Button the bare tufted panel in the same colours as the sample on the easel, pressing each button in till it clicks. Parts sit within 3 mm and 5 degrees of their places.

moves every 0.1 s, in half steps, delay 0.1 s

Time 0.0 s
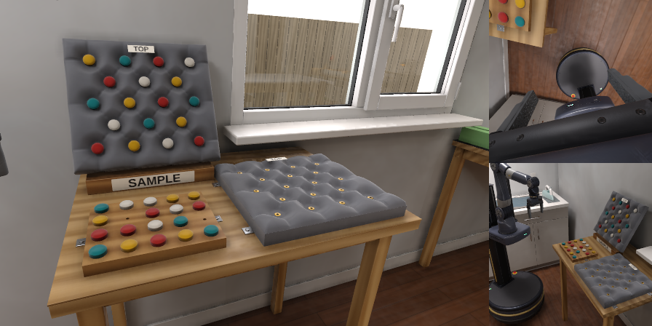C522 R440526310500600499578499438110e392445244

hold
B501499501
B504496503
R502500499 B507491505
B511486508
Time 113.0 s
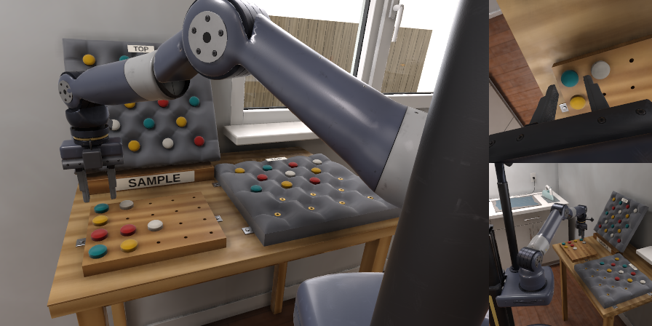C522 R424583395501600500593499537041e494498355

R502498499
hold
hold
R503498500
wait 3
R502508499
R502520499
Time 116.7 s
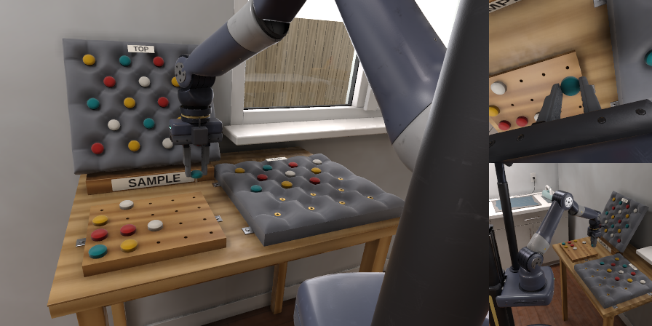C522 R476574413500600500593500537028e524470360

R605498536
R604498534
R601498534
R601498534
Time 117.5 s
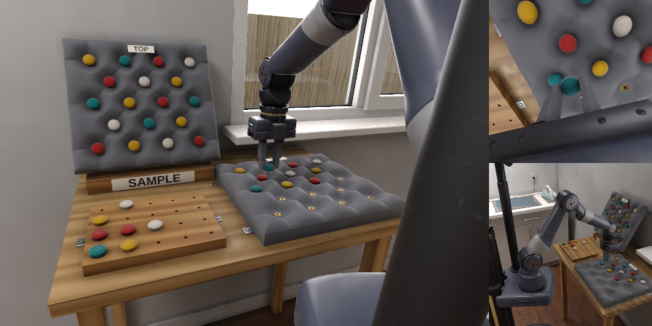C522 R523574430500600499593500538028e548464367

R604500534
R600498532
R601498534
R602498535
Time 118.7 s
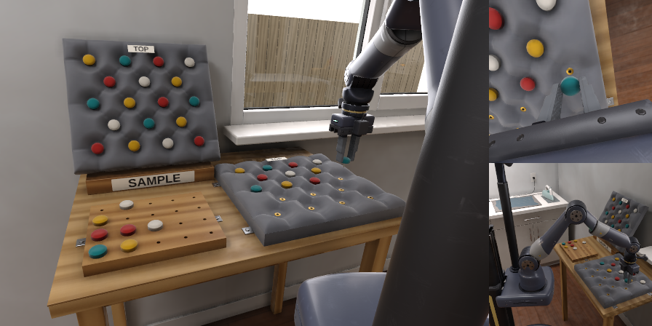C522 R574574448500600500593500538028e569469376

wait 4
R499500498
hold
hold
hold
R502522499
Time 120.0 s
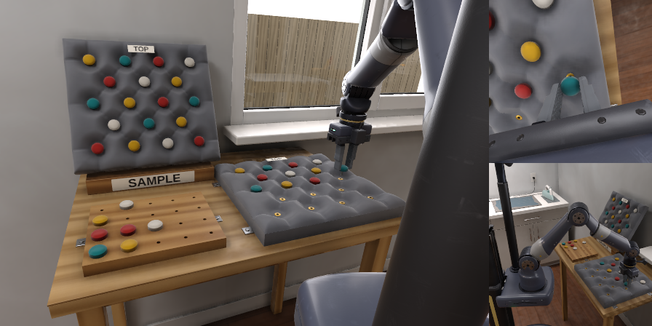C522 R573582448500600500593500537028e569472379

R500514497
hold
hold
hold
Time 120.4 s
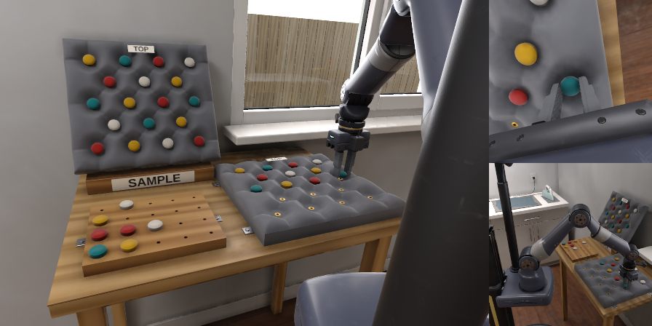C522 R573585448500600500593500538028e569474381

R502498499500500500510
R502498499500500500506
hold
hold
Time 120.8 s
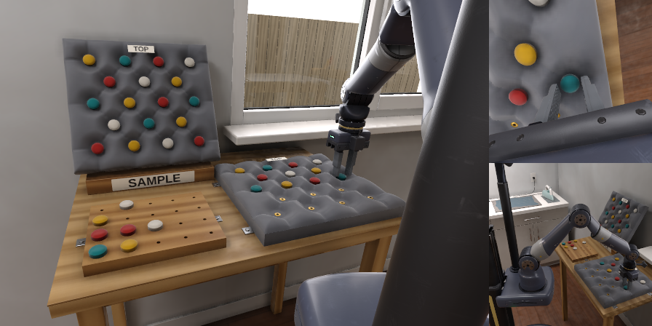C522 R573585448500600500593500538034e570474381

R500496497
R500492497
R500492497500500500466
hold
hold
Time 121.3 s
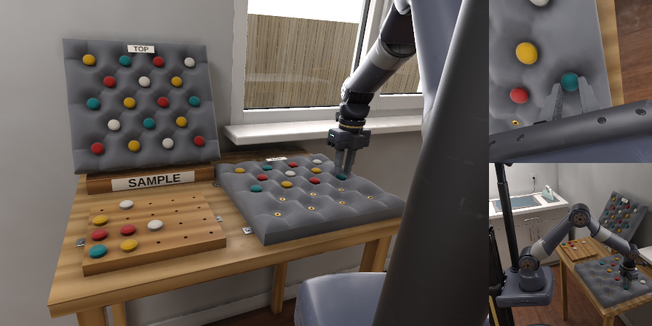C522 R573584448500600500593500537021e570474380

hold
hold
hold
R500502497
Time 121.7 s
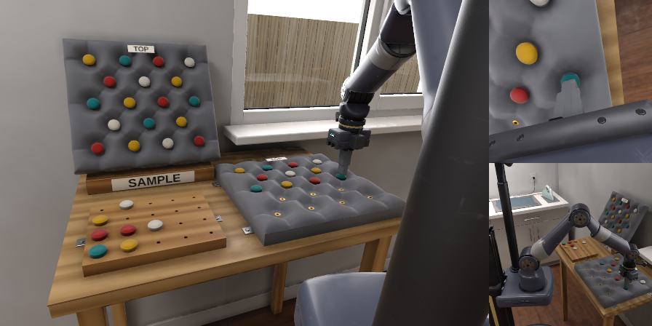C522 R573584448500600500593500538000e569474380

R500510497
R502514499
R500512500
R502512499
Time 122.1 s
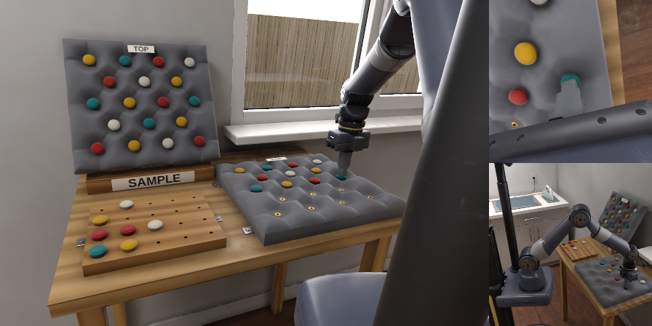C522 R573585448500600500593500537000e569474381

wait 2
R502492499
R498472497500500500540
R482464489500500500540
R461472475500500500540
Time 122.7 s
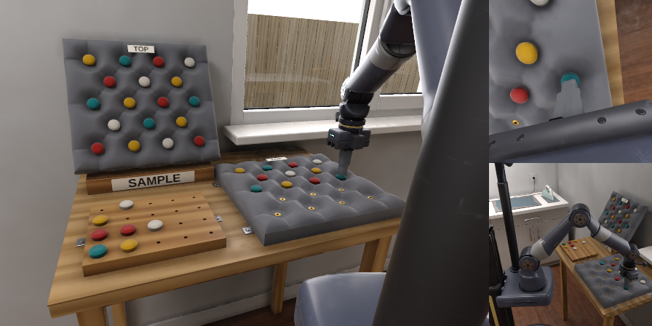C522 R573582447500600500593500537005e569472379

R438482462
R421488452
R414494447
R412498447
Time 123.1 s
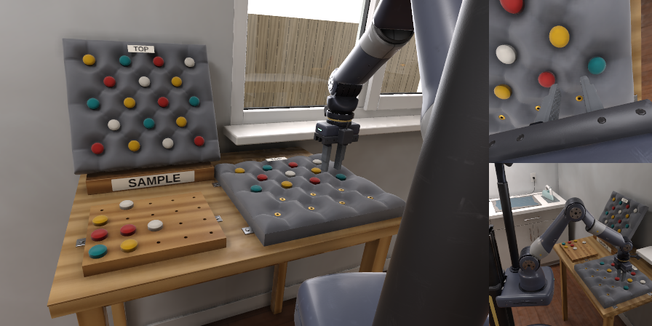C522 R558579439500600500593500537041e561466372

R409500446
R410500445
R410498445
R410498445
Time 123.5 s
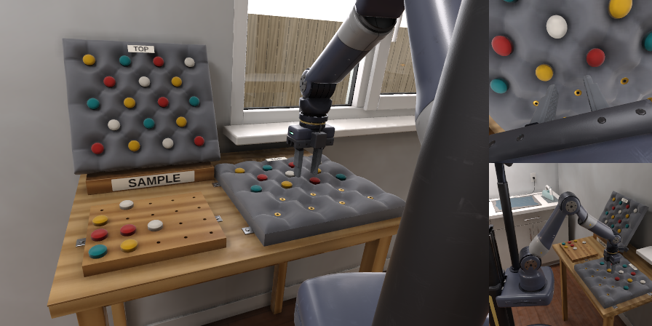C522 R538579427501600500593500537041e552462366

R410498445
R410498445
R410498445
R412500447
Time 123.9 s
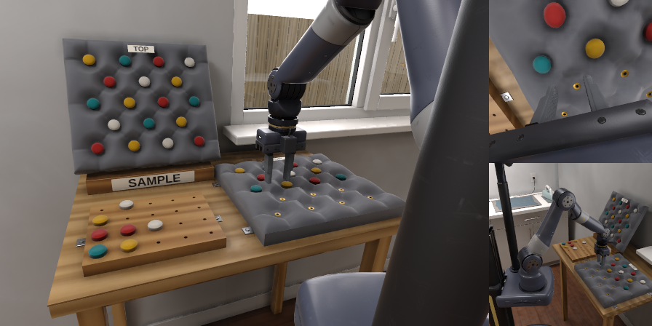C522 R518579416501600500593499537041e543461360

R410500445
R409500443
R410498445
R410498445
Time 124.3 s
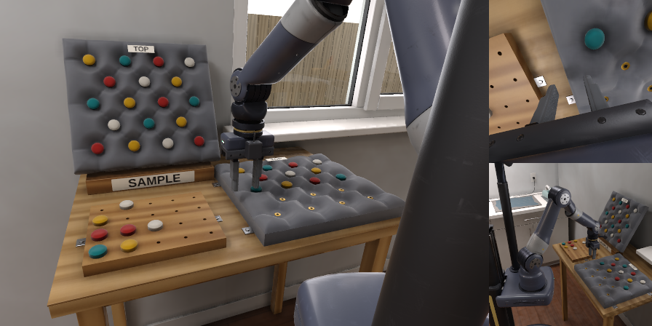C522 R500579405501600500593499537041e536461356

R412498447
R410500445
R412502447
R414504447
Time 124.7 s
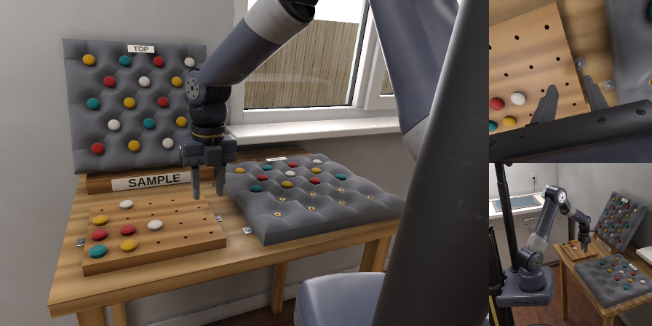C522 R480579394501600500593499537041e526463351

R418510449
R429514456
R447514467
R466510478
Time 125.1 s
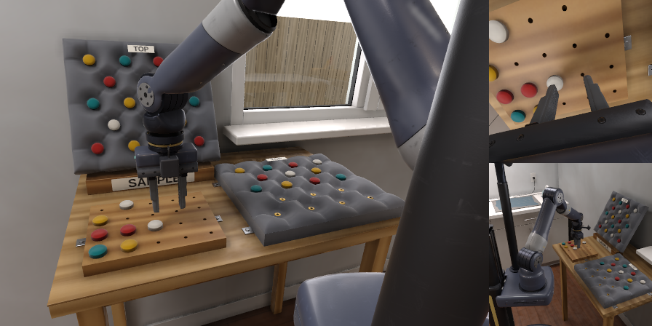C522 R462581383501600500593499537041e516467347

R484504489
R498500497
hold
hold
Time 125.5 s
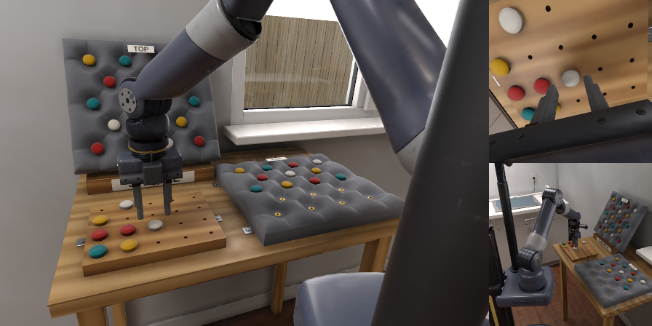C522 R457583380500600500593499537041e513469346

hold
hold
R503498500
R504500502
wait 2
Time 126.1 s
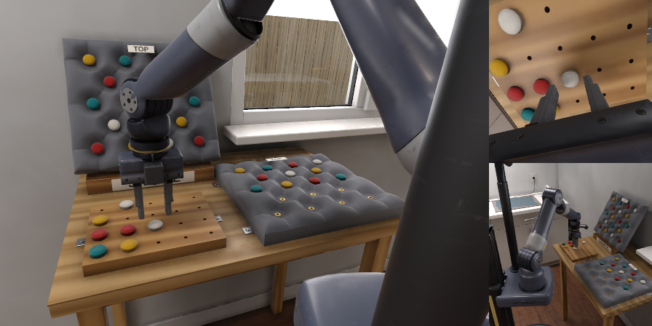C522 R458583381500600500593500537041e513469346

hold
R502510499
R502520499
R502524499
R502522499
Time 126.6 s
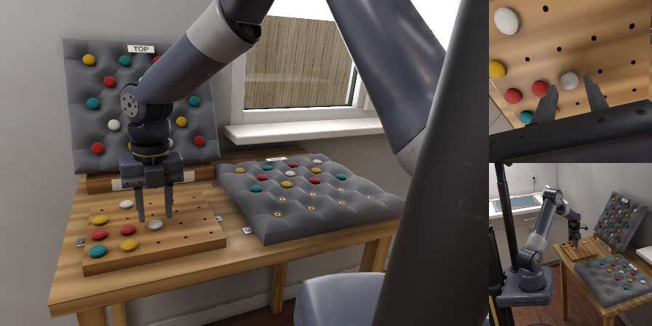C522 R458585380500600500593500537041e512470347

R502516499
R502510499
hold
hold
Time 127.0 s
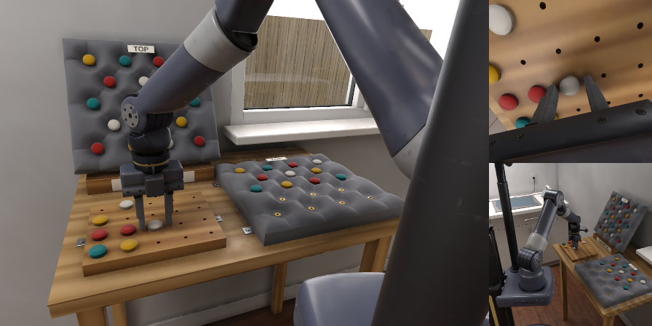C522 R458589380500600500593500537041e510472348

R502498499500500500480
hold
hold
hold
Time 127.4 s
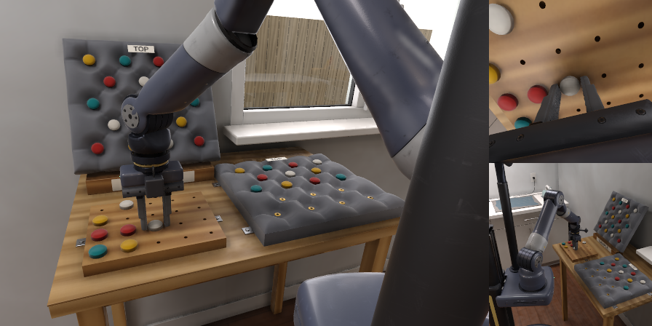C522 R457589380500600500593500537029e510472348

R503496500
R503486500
R503470500
R502454499
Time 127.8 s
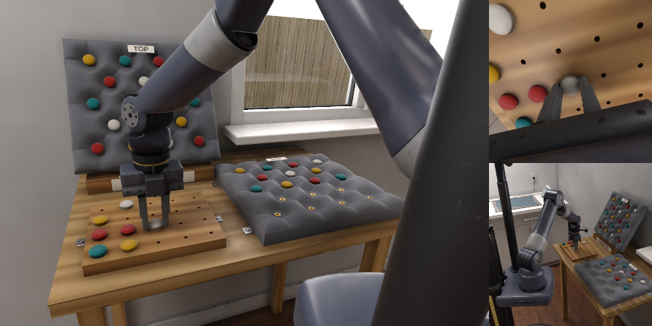C522 R457588380500600500593500537028e511472347

R506444501
R522450509
R545462519
R567474529
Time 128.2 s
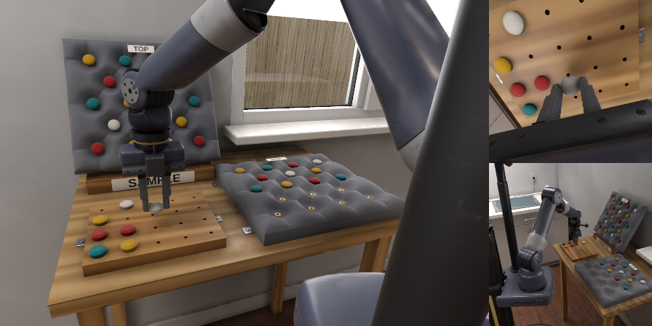C522 R461577382500600500593500537028e518465345

R585484539
R594492544
R598496546
R597498545
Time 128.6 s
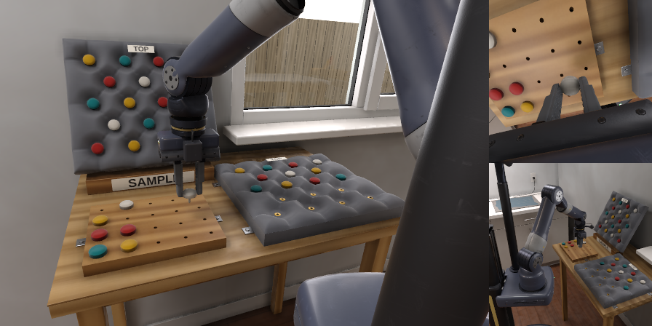C522 R476574389500600500593500537028e527461347

R597500545
R598500546
R600500545
R598498546
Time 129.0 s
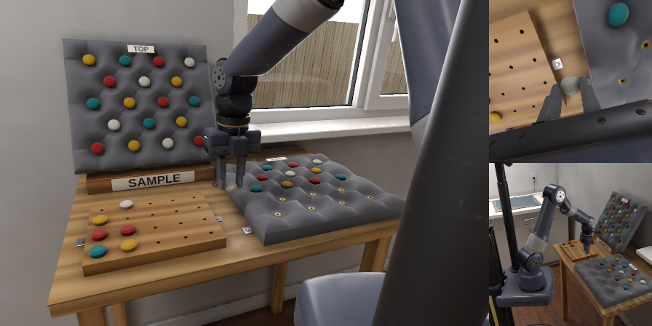C522 R500574400500600500593500538028e539457351

R597498545
R593498543
R582500535
R559500525
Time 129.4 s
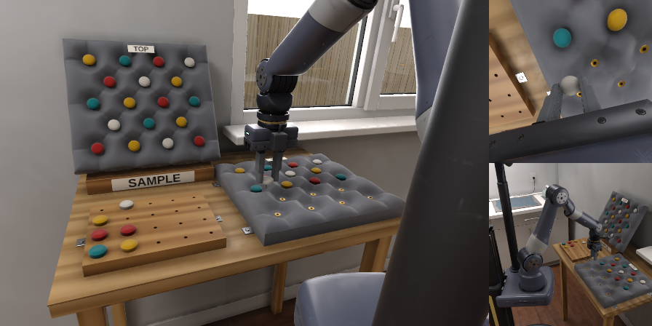C522 R518574409500600500593500538028e546457354

R538498517
R519498508
hold
hold
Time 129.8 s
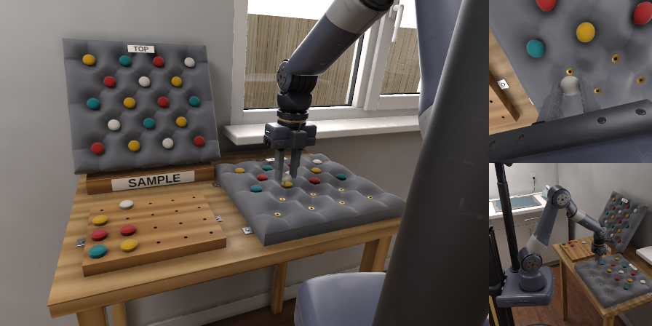C522 R527574413500600500593500538028e549457356

hold
hold
hold
R500498497
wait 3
R502524499
R500546500
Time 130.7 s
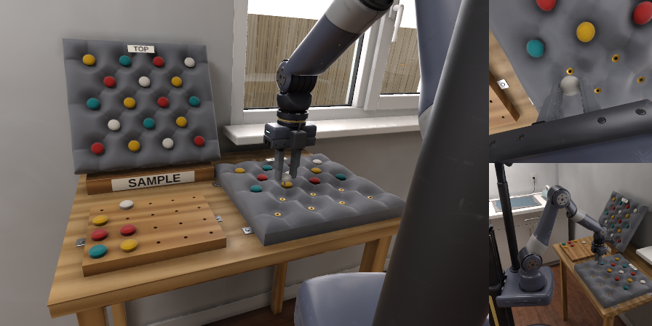C522 R527574413500600500593500537028e549457357

R500546500
R502534499
R502522499
R502514499
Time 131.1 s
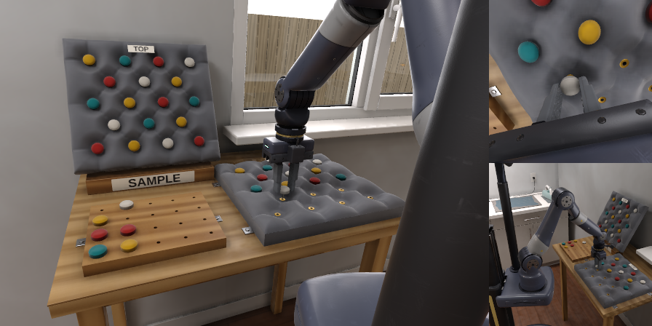C522 R527583413500600500593500538028e547460361

R502506499
hold
hold
R502498499500500500510
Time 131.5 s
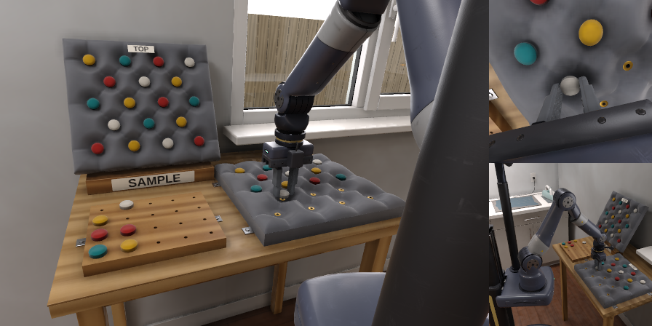C522 R527585413500600500593500538028e547461362

R502498499500500500506
hold
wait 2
R503496498
R503492498500500500466
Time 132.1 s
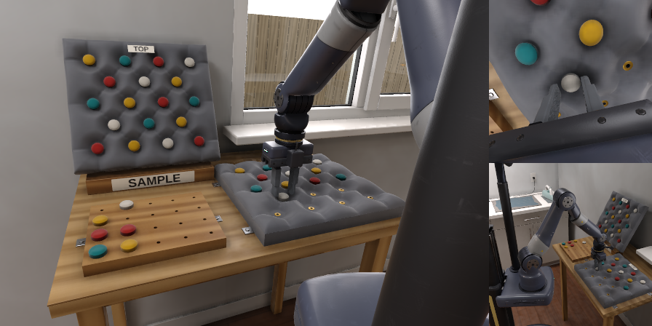C522 R527585413500600500593500538034e547461362

hold
hold
hold
hold
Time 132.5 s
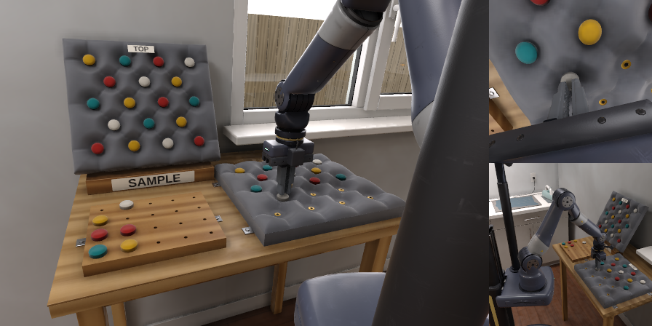C522 R527584413500600500593500538003e547461362

hold
hold
R502506499
R502514499
R502514499
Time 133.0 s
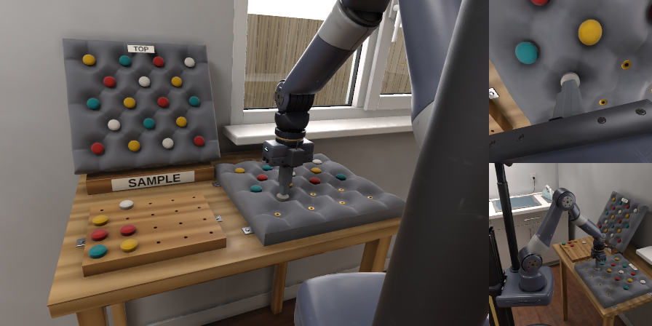C522 R527585413500600500593500538000e547461362

R500512500
hold
hold
R502492499
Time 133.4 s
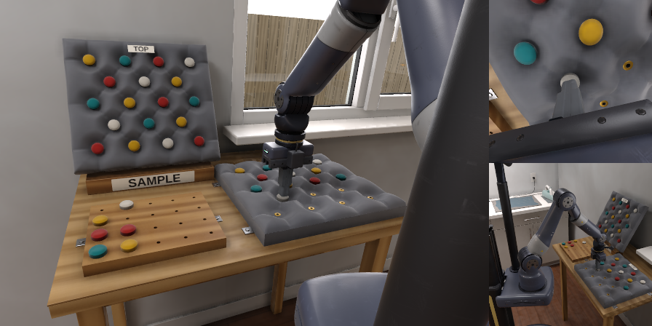C522 R527585413500600500593500538000e546461363

R499474498501500502540
R482466489501500502540
R461472472500500500539
R439482459
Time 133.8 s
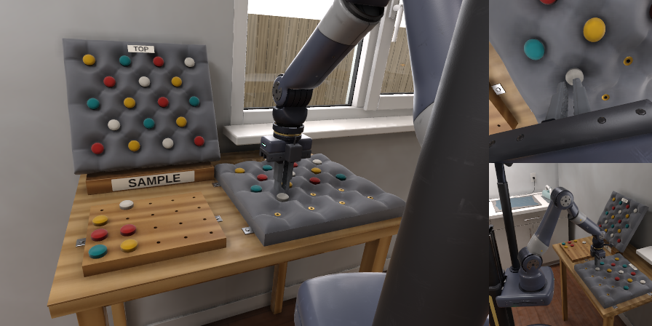C522 R524580411500600500593500538015e547459359

R420490448
R411496442
R408498442
R408498442
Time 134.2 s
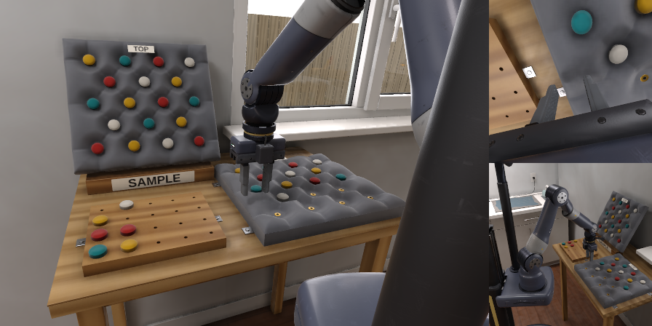C522 R503579399501600500593499537041e538458352

R407498440
R407498440
R407500440
R410500441
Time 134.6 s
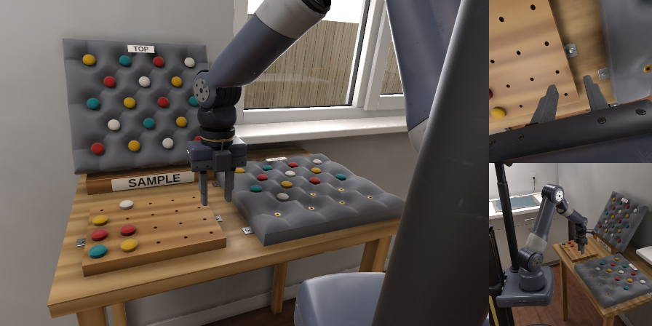C522 R485579388501600501593499537041e530459348

R407498440
R407498440
R408500442
R409502443
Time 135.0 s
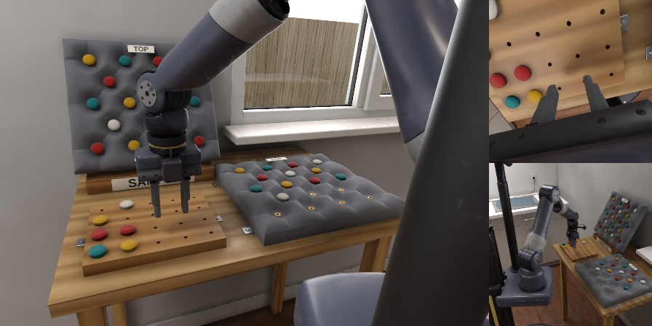C522 R464579375501600501593499537041e520463342

R411504442
R416510446
R426514453
R445514464
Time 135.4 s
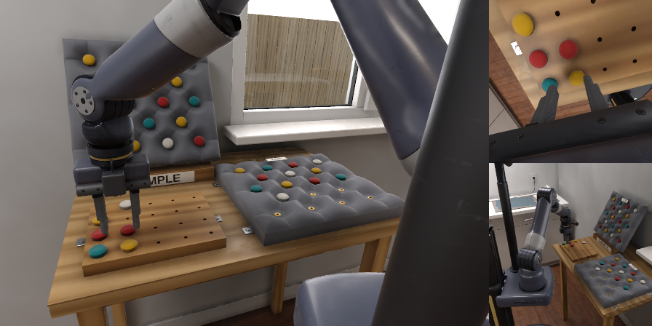C522 R445581363501600501593499537041e509469338

R465510477
R486504491498500501500
hold
R503500500
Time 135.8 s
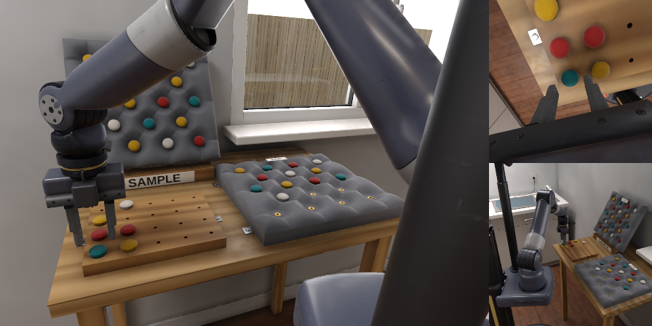C522 R438583359501600500593499537041e503474336

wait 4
R503498500
hold
hold
hold
R503510500
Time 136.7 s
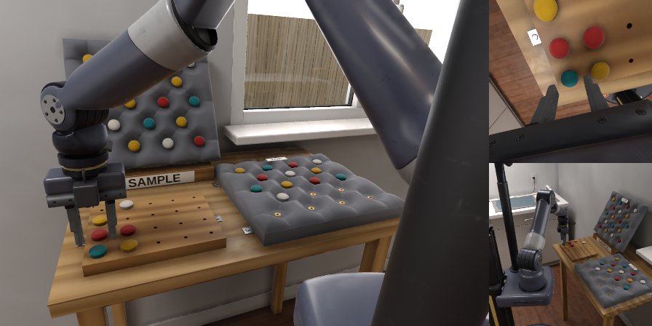C522 R438583359500600500593500537041e503474336

R500522500
R500526500
R500522500
R502516499
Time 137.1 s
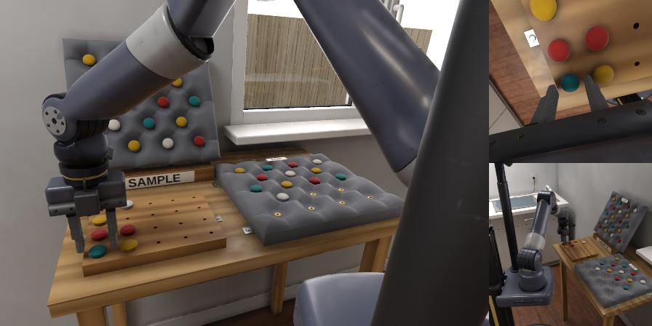C522 R438588359500600500593500537041e501476337

R502508499
R502502499
R503500500
R503500500500500500480
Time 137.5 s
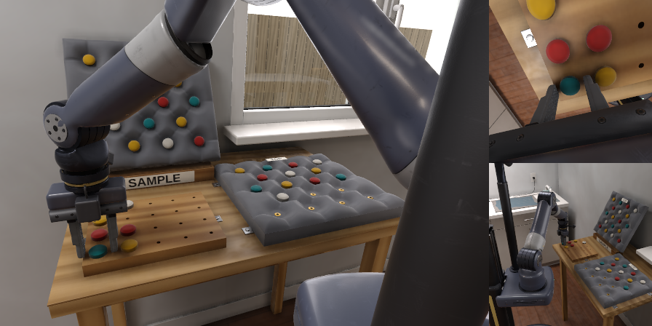C522 R438589359500600500593500537041e500477337

hold
hold
hold
R502496499
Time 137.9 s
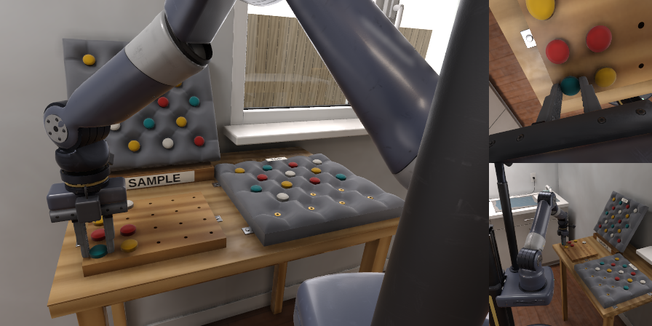C522 R438589359500600500593500537028e500477337

R502484499
R503470500
R503454500
R506444501
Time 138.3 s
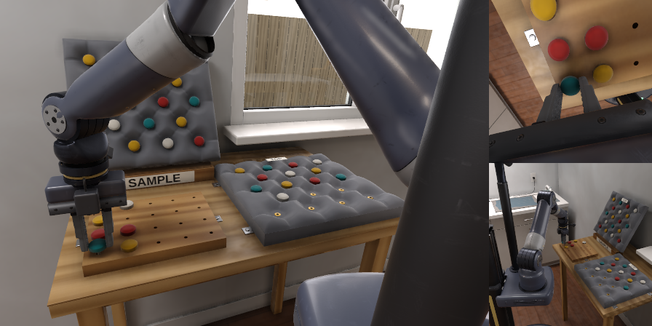C522 R438585359500600500593500537028e502475336

R520448510
R543462523
R566474538
R584484547
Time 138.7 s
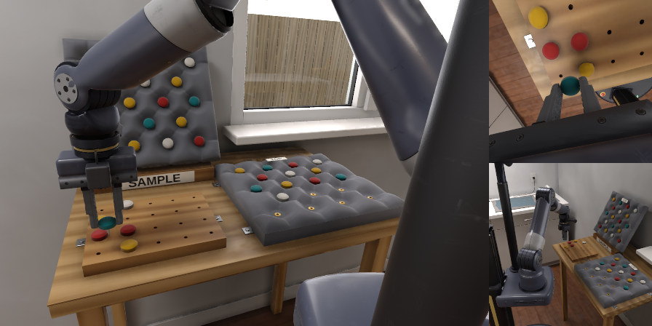C522 R446575364500600500593500537028e511467337

R593492553
R596498553
R594500554
R595500556
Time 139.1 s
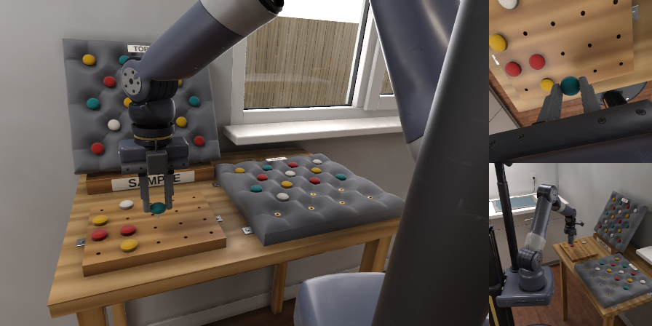C522 R467574375500600500593500537028e522461341

R597498555
R597498555
R598498553
R597500555
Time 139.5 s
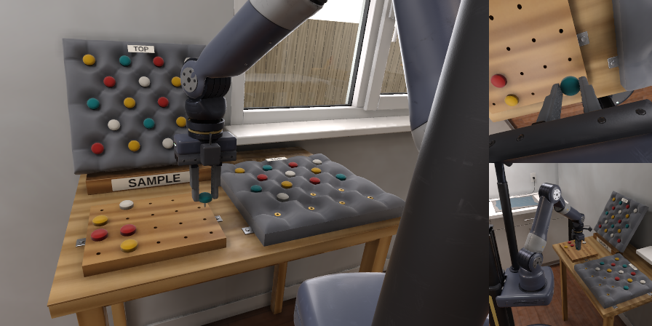C522 R485574386500600499593500537028e530458344

R597500555
R597498555
R594498551
R594500551
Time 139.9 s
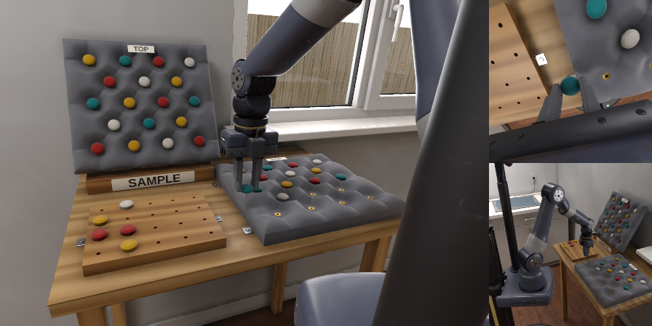C522 R506574397500600499593500537028e540456348

R595498556503500500500
R595498556
R596498553
R594500551
